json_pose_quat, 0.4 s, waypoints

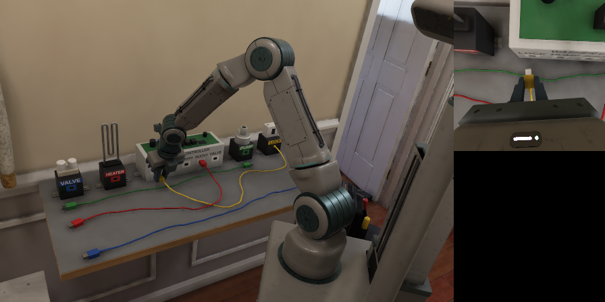R 552 -224 52, 25 -22 -94, -65 -76 0, 19. Base. Camera 186 769 779, 14 -85 -50, -97 -21 10
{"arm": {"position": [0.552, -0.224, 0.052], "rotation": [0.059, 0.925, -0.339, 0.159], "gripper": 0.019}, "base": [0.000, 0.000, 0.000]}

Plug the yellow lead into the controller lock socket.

{"arm": {"position": [0.555, -0.228, 0.049], "rotation": [0.072, 0.900, -0.402, 0.156], "gripper": 0.001}}
